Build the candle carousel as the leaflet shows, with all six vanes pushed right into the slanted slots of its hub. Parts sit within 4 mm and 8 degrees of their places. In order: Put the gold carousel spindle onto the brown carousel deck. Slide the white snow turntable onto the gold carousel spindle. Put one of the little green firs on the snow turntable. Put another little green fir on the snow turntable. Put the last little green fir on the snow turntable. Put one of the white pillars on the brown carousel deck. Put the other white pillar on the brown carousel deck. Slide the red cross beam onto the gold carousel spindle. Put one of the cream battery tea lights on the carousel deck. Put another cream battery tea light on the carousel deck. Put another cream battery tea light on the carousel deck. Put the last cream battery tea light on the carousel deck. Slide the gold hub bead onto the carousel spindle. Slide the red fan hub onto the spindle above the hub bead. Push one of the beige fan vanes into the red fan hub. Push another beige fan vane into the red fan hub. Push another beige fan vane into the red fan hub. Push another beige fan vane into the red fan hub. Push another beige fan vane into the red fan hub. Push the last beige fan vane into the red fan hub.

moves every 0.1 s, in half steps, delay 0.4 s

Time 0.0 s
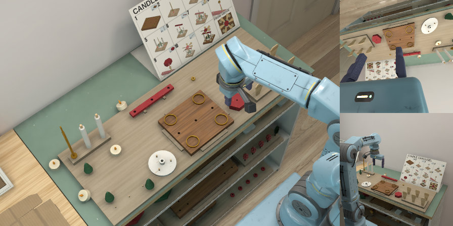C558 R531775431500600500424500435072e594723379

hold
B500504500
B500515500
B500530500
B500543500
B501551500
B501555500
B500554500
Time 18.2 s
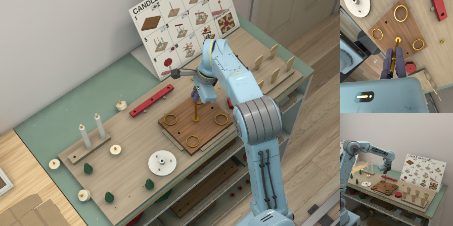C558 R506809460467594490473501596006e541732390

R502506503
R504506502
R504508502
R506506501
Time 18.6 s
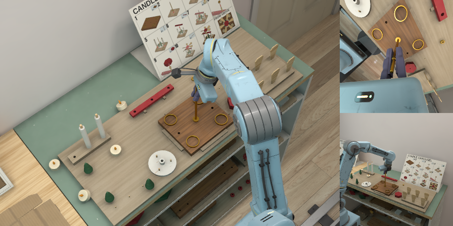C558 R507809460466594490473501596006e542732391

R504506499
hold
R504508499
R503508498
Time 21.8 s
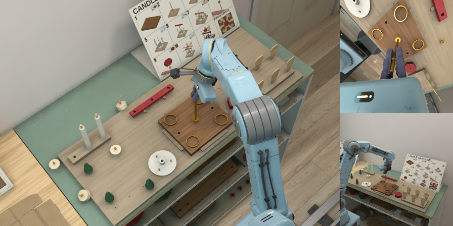C558 R506809460468594490473501596006e541732391

R504506502
R504508502
R505506504
hold
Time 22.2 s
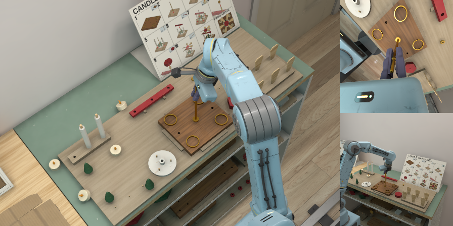C558 R507809460466594489473501596006e541732391

R504506502
R506508501
R506506501
R504506499
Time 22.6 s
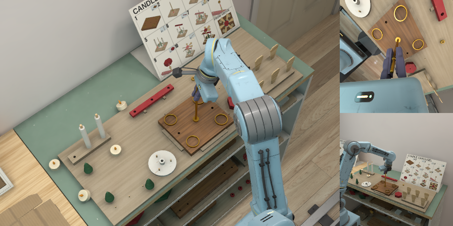C558 R507809460466593489473501596006e542732391

R504506499
R504508499
R504508499
R503506498
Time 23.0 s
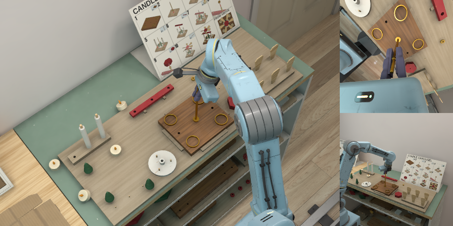C558 R508809460465593490473500596006e542732391

hold
R500508497
R502508496
R501506494
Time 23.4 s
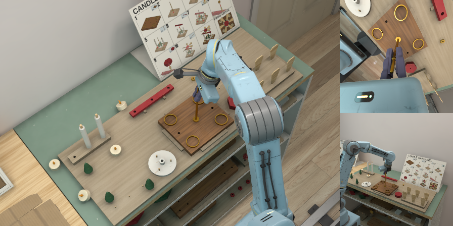C558 R508809460465593491473499596006e543732390

R499506496
R498508497
R498508497
R496506495
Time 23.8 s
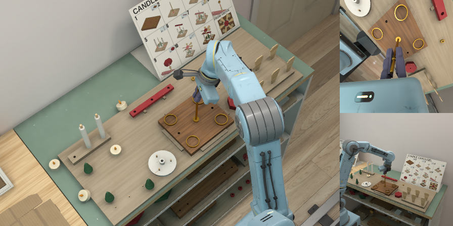C558 R508809459465593492473499596006e543731389

R495506496
hold
R495508496
R495508496
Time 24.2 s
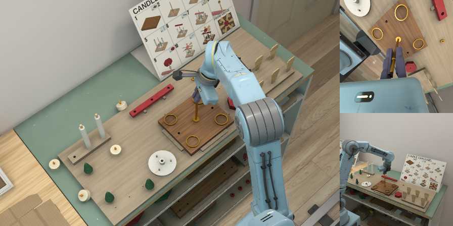C558 R507809459466594492473498596006e543731389

R493508498
R492506499
hold
R492506496
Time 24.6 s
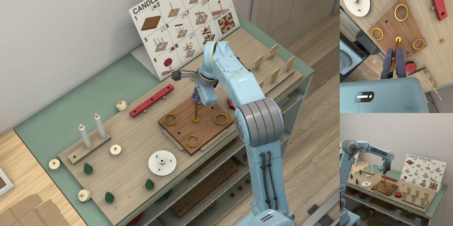C558 R507809459467594492473498596006e542731389

R492508499
hold
R494506499
R494506499
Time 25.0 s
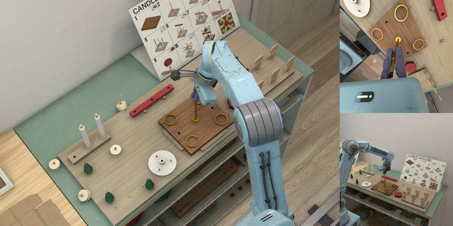C558 R506809459468594492473499596006e542731389

R494506502
hold
R497506502
R495506504
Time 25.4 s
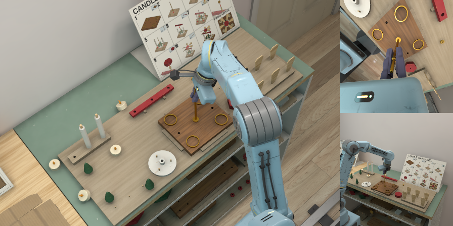C558 R506809459468594491473500596006e541732389

R495506504
R498506504
hold
R499506506
